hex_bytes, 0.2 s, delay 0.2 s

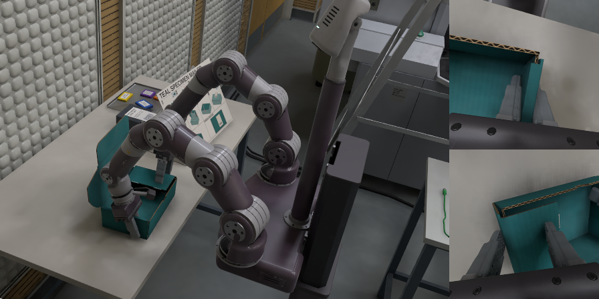R -97 1044 1357, -11 93 -36, -26 -37 -89, 60. L -155 1105 1146, 32 94 -9, -28 1 -96, 14. Base. Camera 1125, 6 55 83, 99 -11 0

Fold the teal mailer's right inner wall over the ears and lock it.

8027FA8298A280E8045DD800800800800800800DD2800800800
